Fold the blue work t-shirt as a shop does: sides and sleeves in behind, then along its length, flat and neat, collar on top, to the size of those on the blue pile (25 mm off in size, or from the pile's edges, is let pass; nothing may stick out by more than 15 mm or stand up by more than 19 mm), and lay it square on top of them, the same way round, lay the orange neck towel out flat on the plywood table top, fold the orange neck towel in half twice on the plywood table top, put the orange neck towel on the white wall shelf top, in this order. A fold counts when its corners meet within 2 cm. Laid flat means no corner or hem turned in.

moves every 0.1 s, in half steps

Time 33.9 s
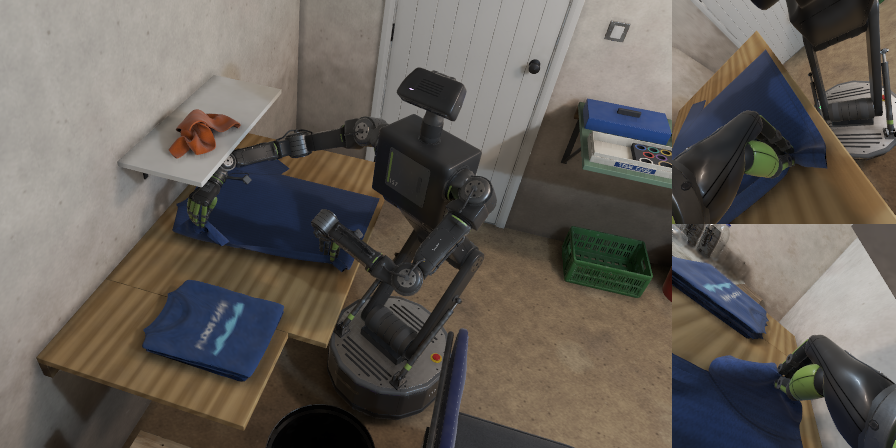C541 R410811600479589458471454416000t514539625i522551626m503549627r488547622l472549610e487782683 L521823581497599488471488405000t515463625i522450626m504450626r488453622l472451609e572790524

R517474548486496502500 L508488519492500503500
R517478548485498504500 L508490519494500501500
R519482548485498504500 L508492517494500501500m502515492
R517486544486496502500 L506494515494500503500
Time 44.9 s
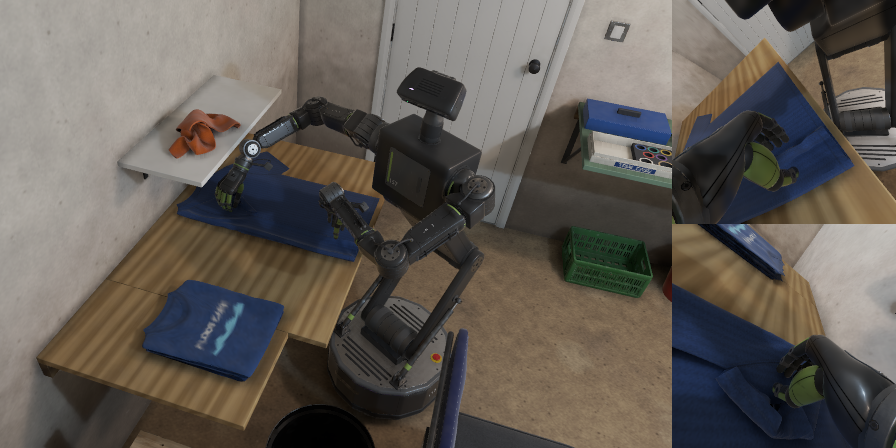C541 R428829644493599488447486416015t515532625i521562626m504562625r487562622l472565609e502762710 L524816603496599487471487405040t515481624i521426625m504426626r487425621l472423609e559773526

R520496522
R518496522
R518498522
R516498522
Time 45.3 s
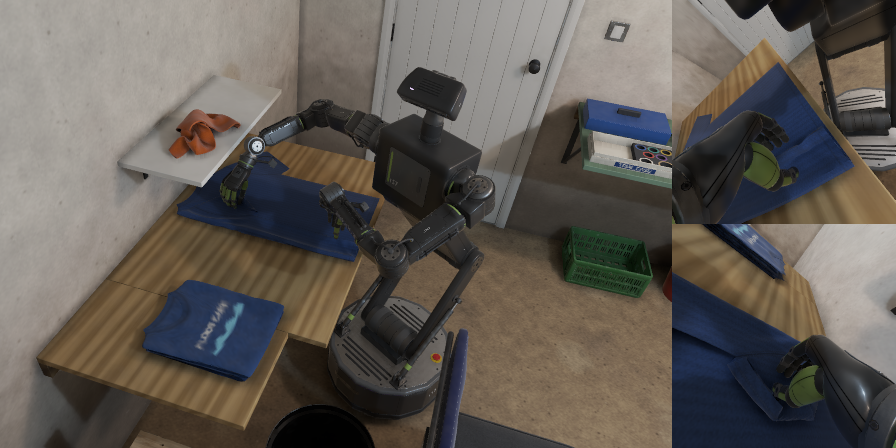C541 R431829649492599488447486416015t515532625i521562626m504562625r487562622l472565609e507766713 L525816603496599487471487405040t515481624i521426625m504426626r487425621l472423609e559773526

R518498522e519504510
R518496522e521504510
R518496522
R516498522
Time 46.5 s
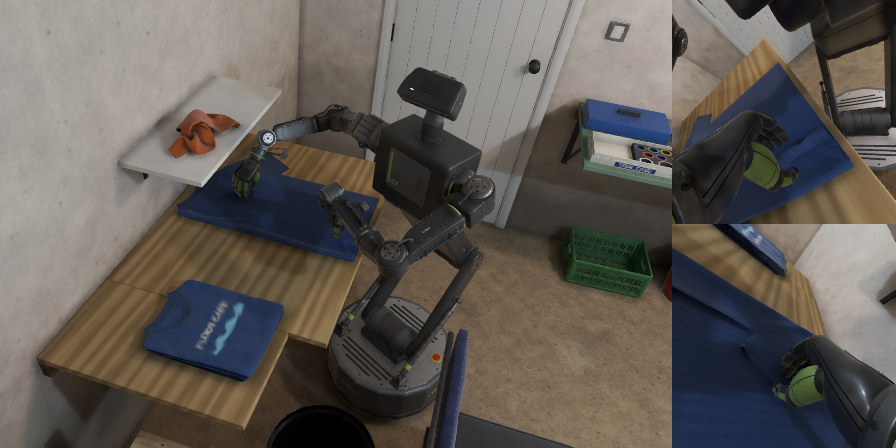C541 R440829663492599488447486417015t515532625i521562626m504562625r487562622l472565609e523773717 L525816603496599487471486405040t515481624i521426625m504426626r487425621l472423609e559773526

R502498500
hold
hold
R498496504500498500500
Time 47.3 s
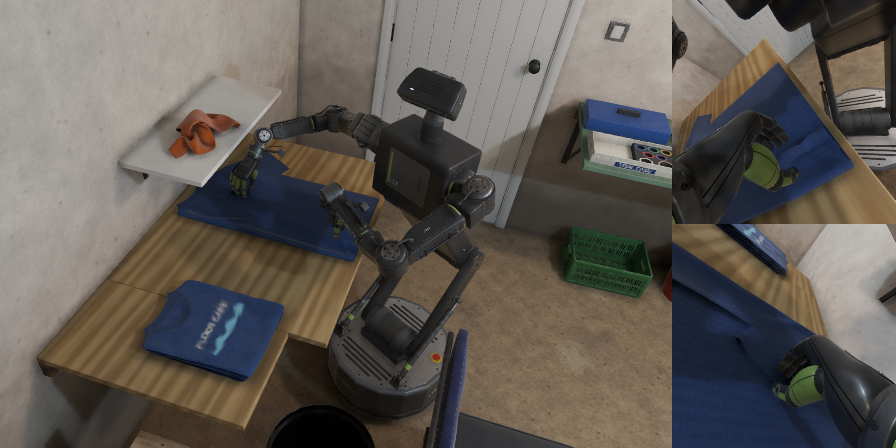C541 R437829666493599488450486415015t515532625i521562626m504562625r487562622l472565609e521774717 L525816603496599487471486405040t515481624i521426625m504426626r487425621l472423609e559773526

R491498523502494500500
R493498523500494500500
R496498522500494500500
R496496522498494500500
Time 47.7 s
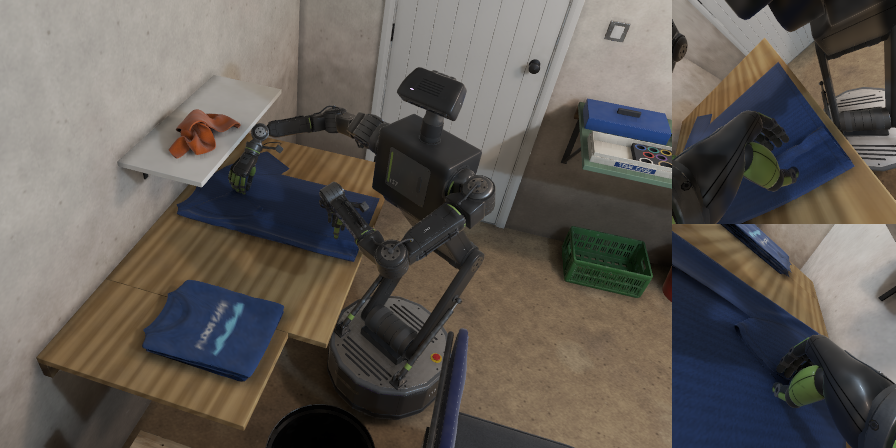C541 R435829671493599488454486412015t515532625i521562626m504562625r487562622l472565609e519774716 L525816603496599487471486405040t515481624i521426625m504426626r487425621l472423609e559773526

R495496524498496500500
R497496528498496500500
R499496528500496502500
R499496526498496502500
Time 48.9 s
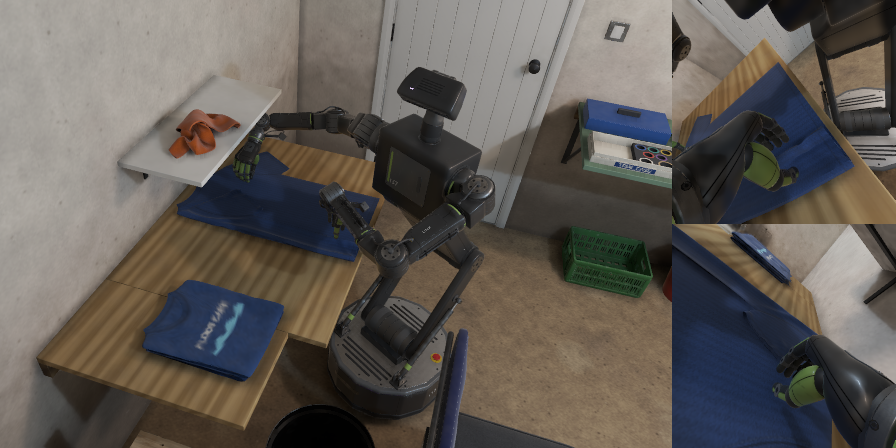C541 R438826686492598480462479410015t515532625i521562626m504562625r487562622l472565609e521775716 L525816603496599487471486405040t515481624i521426625m504426626r487425621l472423609e559773526

R519480512496498502500
R517482510496498502500
R513486506
R508492501
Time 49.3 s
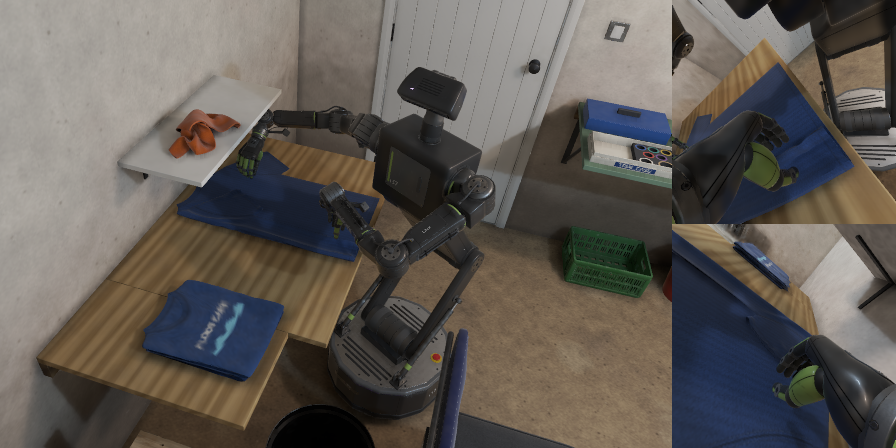C541 R440823688491597478463476410015t515532625i521562626m504562625r487562622l472565609e524776717 L525816603496599487471486405040t515481624i521426625m504426626r487425621l472423609e559773526

R504496500
hold
hold
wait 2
R516496486502496500500t500489500i500511500m500511500r500511500l500511500
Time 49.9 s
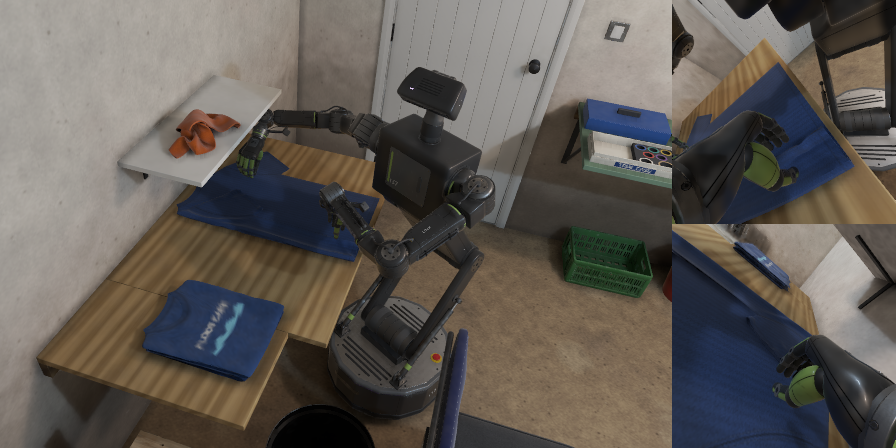C541 R441823689491597478463476410015t515532625i521562626m504562625r487562622l472565609e524776717 L525816603496599487471486405040t515481624i521426625m504426626r487425621l472423609e559773526

R529494471502492500500t500487500i500513500m500513500r500513500l500512500
R543492456504488498500e524514501
R552490445506484499500e526516501
R562488434506482499500e528512501
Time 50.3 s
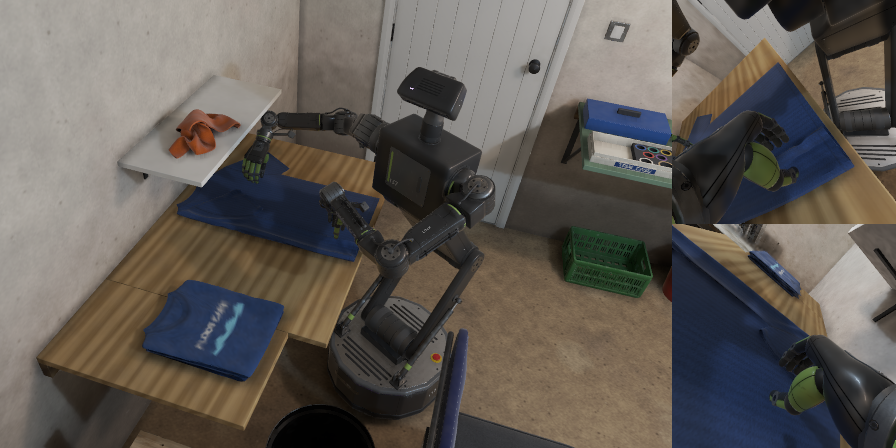C541 R449822680493598481471480407040t515519625i521574626m504575625r487575622l472577609e530778717 L525816603496599487471486405040t515481624i521426625m504426626r487425621l472423609e559773526

R564488427508480497500e525520495
R563486422508478497500e515518494
R559484420508478499500e504502500
R555484418508478499500
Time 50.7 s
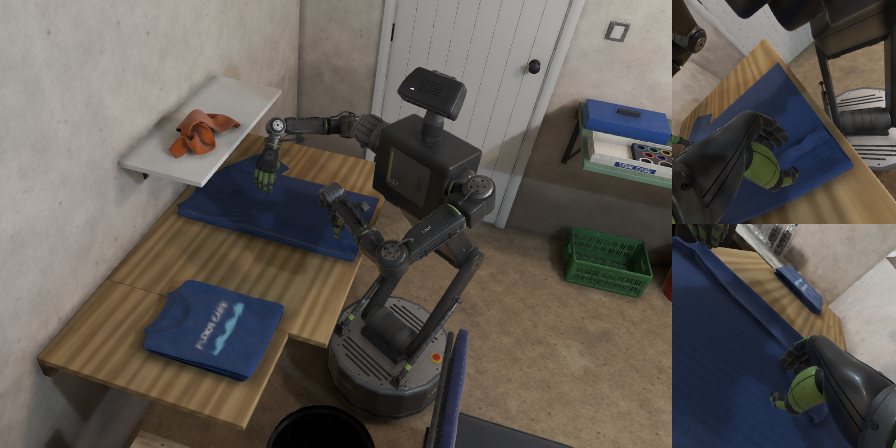C541 R462819663497599487486486402041t515519625i521575626m504575625r487575622l472577609e534780717 L525816603496599487471486405040t515481624i521426625m504426626r487425621l472423609e559773526

R554484415510476499500
R550482413510474499500
R546480410510474499500
R541480416510478501500
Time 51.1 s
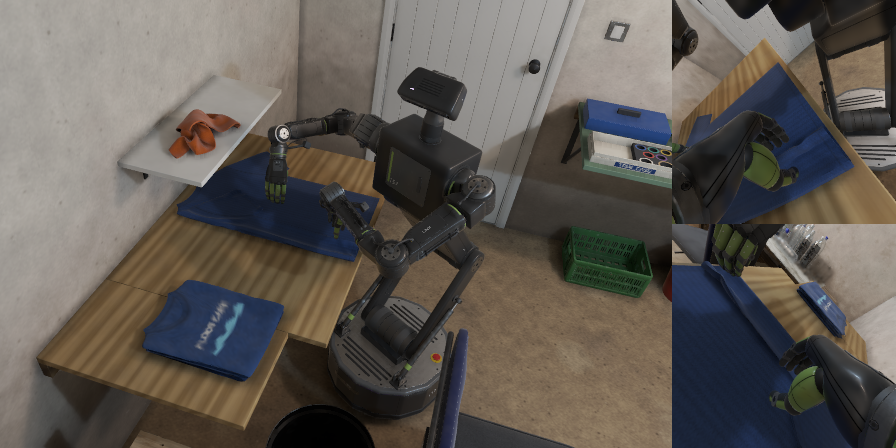C541 R473816645500600495504495400041t515519625i521575626m504575625r487575622l472577609e526777717 L525816603496599487471486405040t515481624i521426625m504426626r487425621l472423609e559773526

R534482425508480501500e439468491
R527486441506484501500
R519490458504488500500
R511494477
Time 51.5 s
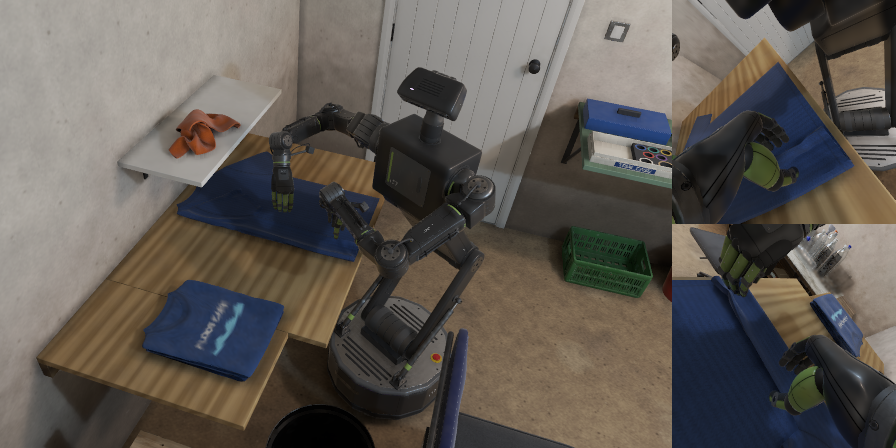C541 R478813632499600501517501401041t515519625i521575626m504575625r487575622l472577609e515770715 L524816603496599487471486405040t515481624i521426625m504426626r487425621l472423609e559773526

R505496492
hold
hold
B500500499
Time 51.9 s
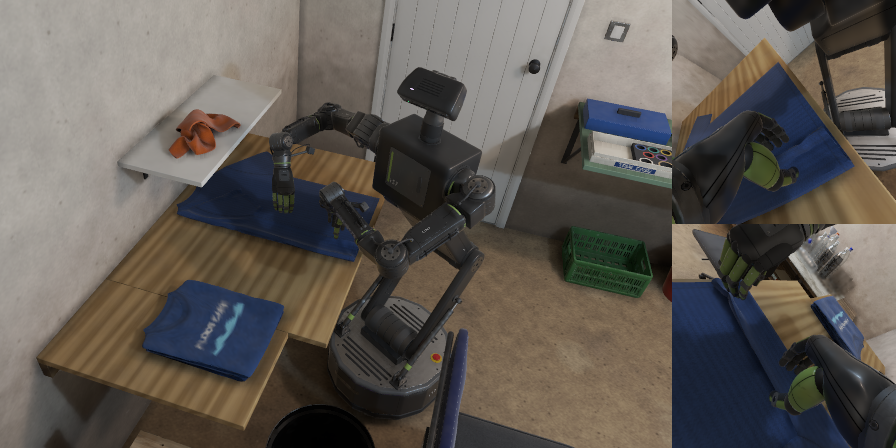C541 R479813631499600500517500402041t515519625i521575626m504575625r487575622l472577609e514770715 L525816603496599487471486405040t515481624i521426625m504426626r487425621l472423609e559773526

B500500495
B500501490
B500501484
B500502479
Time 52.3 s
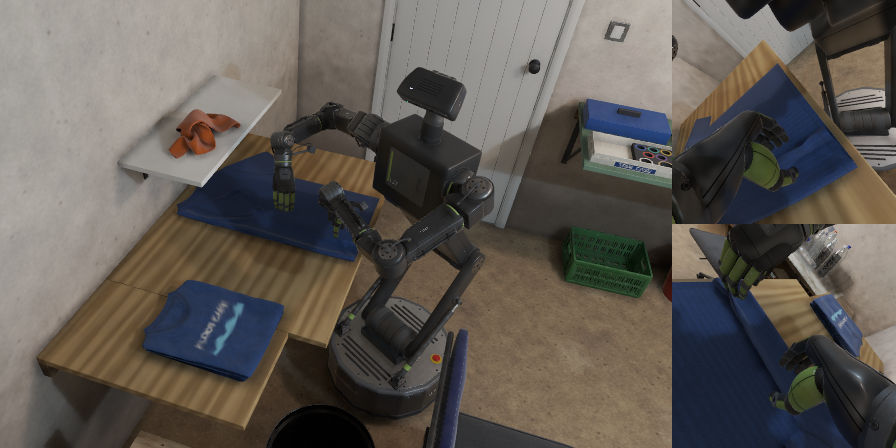C541 R479813634500600500515500401041t515519625i521575626m504575625r487575622l472577609e517770717 L524816604496599487469487406040t515481624i521426625m504426626r487425621l472423609e557773527

B501502474
B501503469
B500503463
B500503458
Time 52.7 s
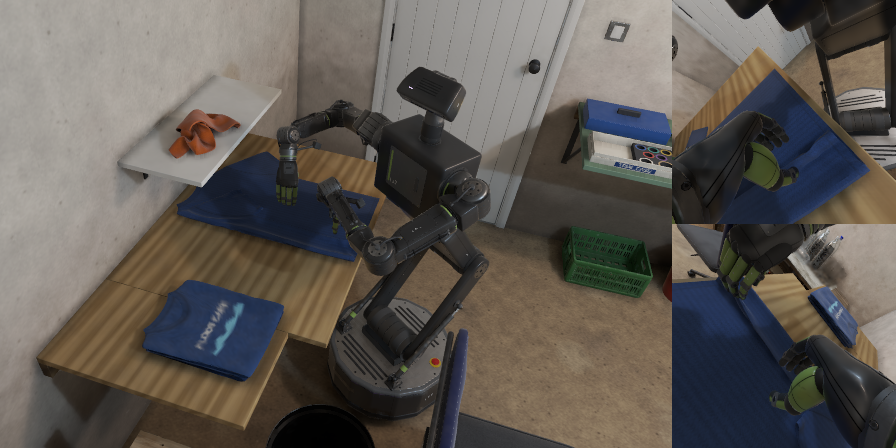C541 R482813643500600500505500400041t515519625i521575626m504575625r487575622l472577609e528770722 L524816609494599488460487409040t515481624i521426625m504426626r487425621l472423609e550773530

B501503454
B501504450
B501504445
B501505441
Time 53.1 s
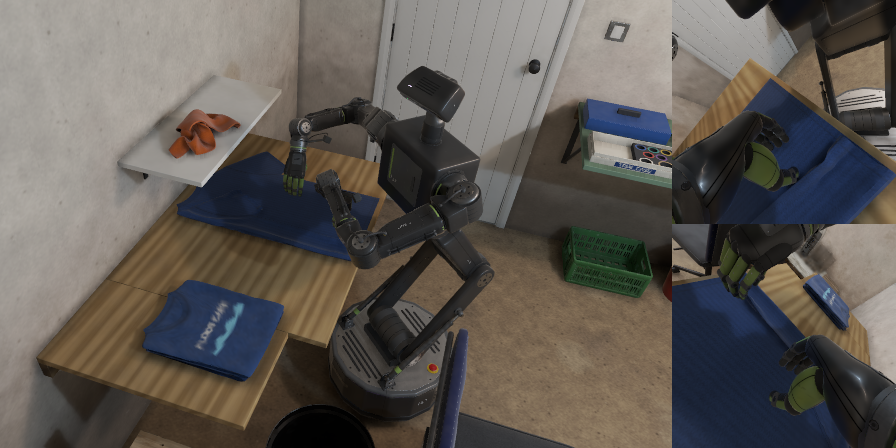C541 R489813658500600500490500400041t515519625i521575626m504575625r487575622l472577609e545770729 L525816618493599489447487416040t515481624i521426625m504426626r487425621l472423609e538773536

B501505437
B501505434
B501505430
B501506427
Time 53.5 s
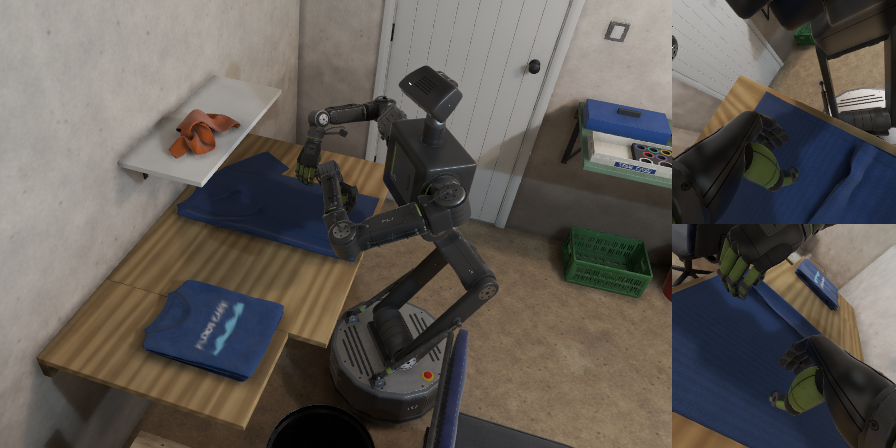C541 R501813675500600500471500404041t515519625i521575626m504575625r487575622l472577609e570770734 L529816629490599490431486429040t515481624i521426625m504426626r487425621l472423609e525773546

B501506424
B501506422
B501506420
B502506418
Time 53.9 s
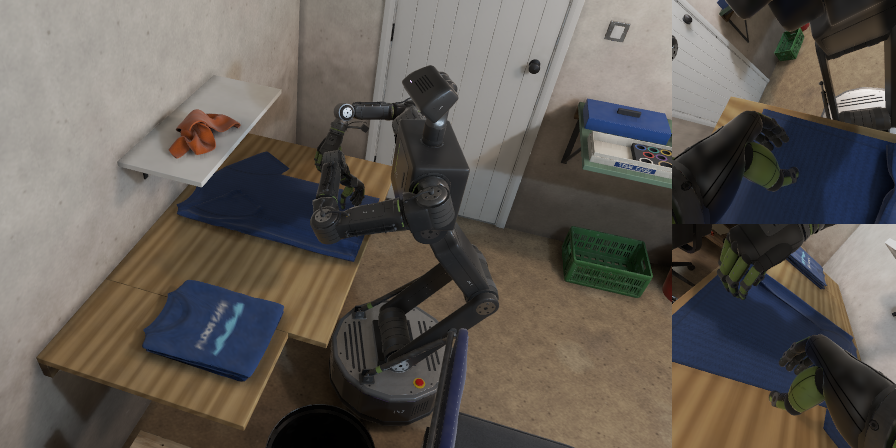C541 R519813693500600500449500414041t515519625i521575626m504575625r487575622l472577609e600770733 L535816641488599493417486447040t515481624i521426625m504426626r487425621l472423609e512773561

B502506416
B501507415
B501507414
B502507414
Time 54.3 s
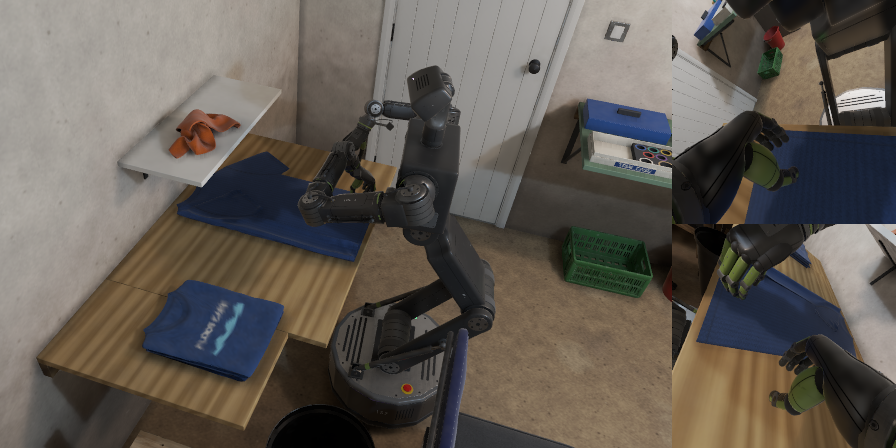C541 R543813706500600500429500430041t515519625i521575626m504575625r487575622l472577609e632770724 L545816652487599496406486470040t515481624i521426625m504426626r487425621l472423609e502773580

B502507413
B501506414
B501506415
B502507415
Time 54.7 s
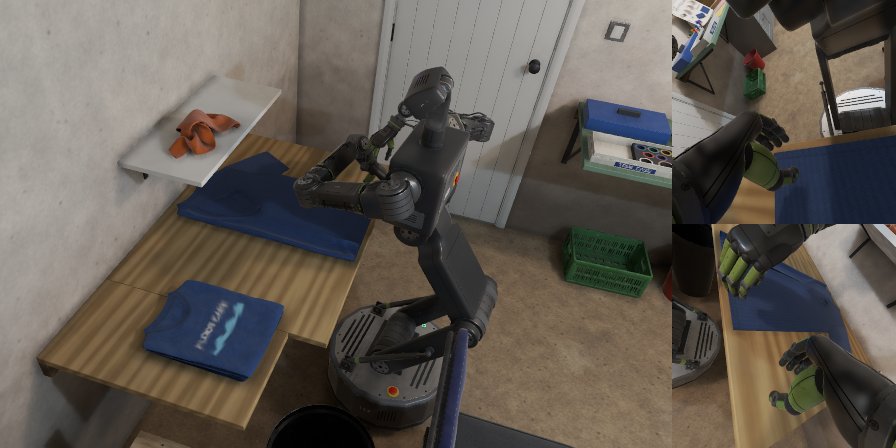C541 R570813713500600500413500451041t515519625i521575626m504575625r487575622l472577609e660770708 L558816660486599500401486495040t515481624i521426625m504426626r487425621l472423609e498773602

B502507416
B501506418
B501506420
B501506422
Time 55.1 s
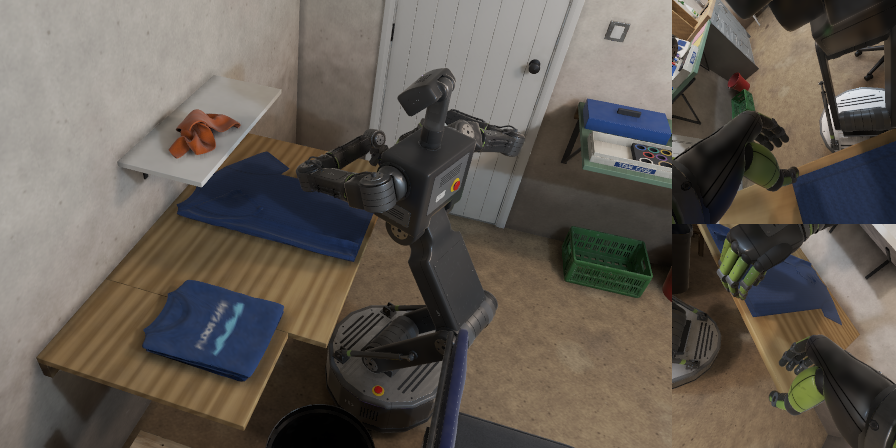C541 R596813713500600500404500474041t515519625i521575626m504575625r487575622l472577609e683770685 L572816664487599503403486520040t515481624i521426625m504426626r487425621l472423609e499773623

B501506424
B501506427
B502505430
B502505434
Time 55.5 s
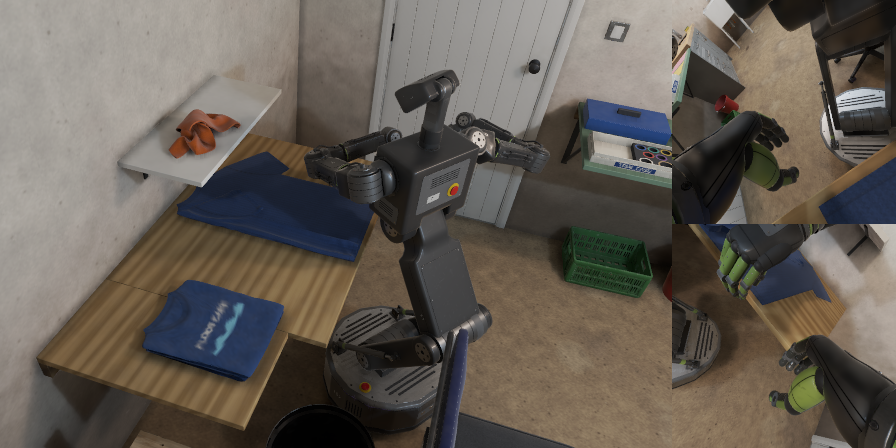C541 R619813707500600501400500496041t515519625i521575626m504575625r487575622l472577609e697770661 L585816665488599506410486541040t515481624i521426625m504426626r487425621l472423609e505773641

B501505437
B500505441
B501504445
B501504449
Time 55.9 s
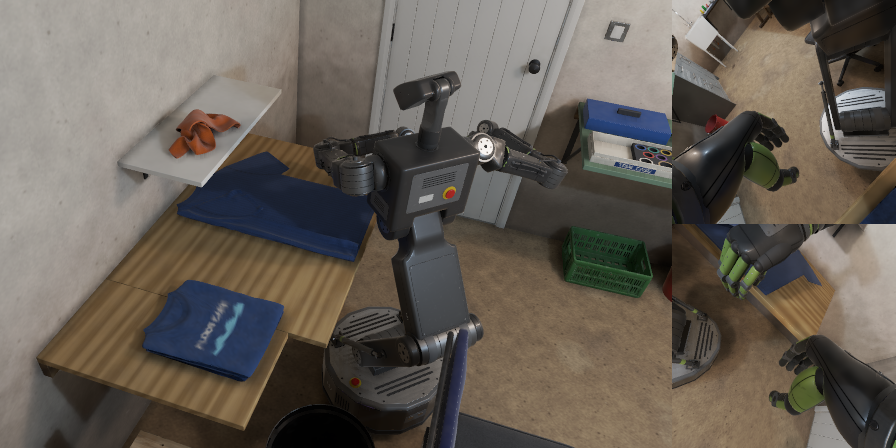C541 R636813699500600501401500514041t515519625i521575626m504575625r487575622l472577609e705770639 L595816664489599508419486556040t515481624i521426625m504426626r487425621l472423609e512773654

B501503454
B500503459
B500503464
B500503469
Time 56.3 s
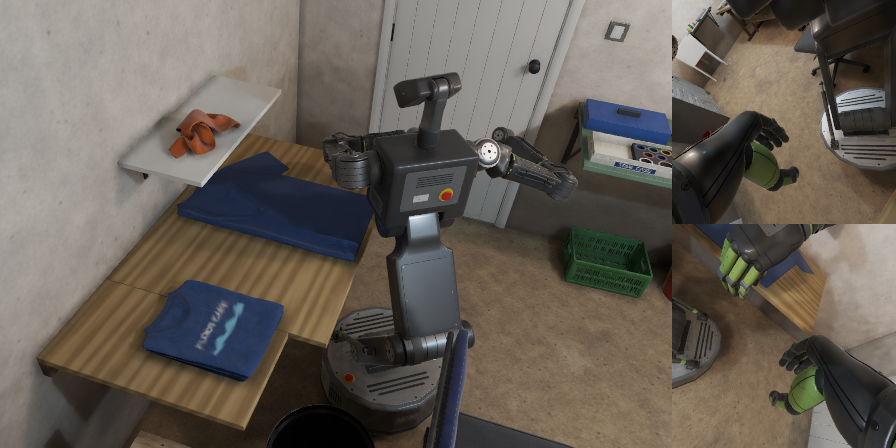C541 R647813691500600500404500526041t515519625i521575626m504575625r487575622l472577609e708770623 L602816662490599509426486566040t515481624i521426625m504426626r487425621l472423609e519773663

B501502473
B501501479
B500501484
B500501490
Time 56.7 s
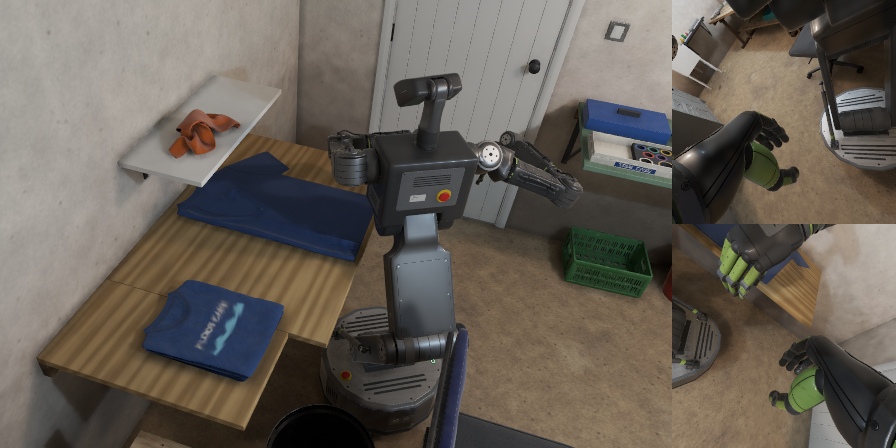C541 R653813687500600500405500533041t515519625i521575626m504575625r487575622l472577609e709770615 L606816660491599510431486571040t515481624i521426625m504426626r487425621l472423609e522773667

B500501495
hold
hold
hold
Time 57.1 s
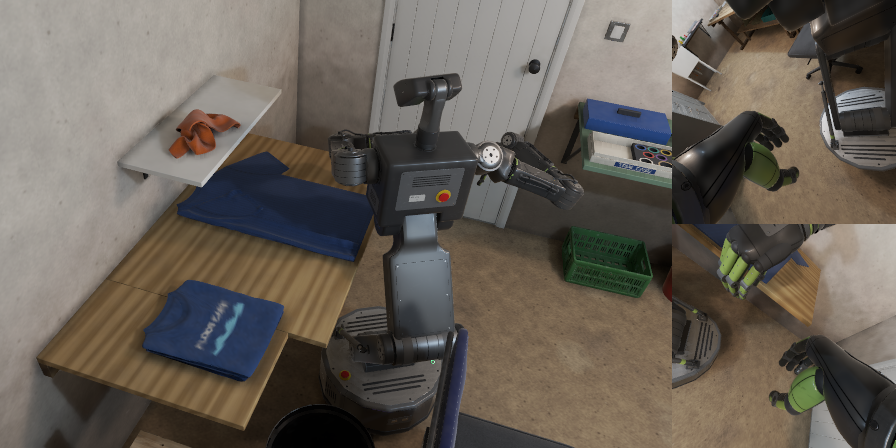C541 R653813686500600500406500533041t515519625i521575626m504575625r487575622l472577609e709770614 L606816660491599510432486572040t515481624i521426625m504426626r487425621l472423609e523773668

hold
R496498498500498500500 L493496505500496500500t500502500i500498500m500498500r500498500l501497500
R494496497500496500500 L487494511500492498500e483486504
R492494499500494500500 L480494516500488498500m500498500l500498500
R490494499500494500500 L478494518500486498500
